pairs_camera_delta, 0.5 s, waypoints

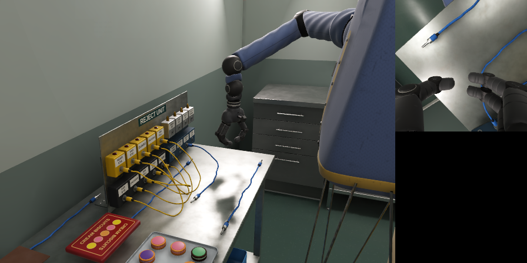R 162 53 1547, 1 93 37, -88 18 -43, 24, tips 0 -24 158, 15 23 160, -15 23 160. Base. Camera 689, -2 -94 -35

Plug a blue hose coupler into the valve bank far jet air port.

position x=+102 y=+38 z=-43 rotation rx=+0.3 ry=+33.9 rz=+12.0 thumb thumb_x=+0 thumb_y=+1 thumb_z=+0 index index_x=+0 index_y=+1 index_z=+0 middle middle_x=+0 middle_y=+1 middle_z=+0 | base forward=+0 left=+0 turn_left=+0.0
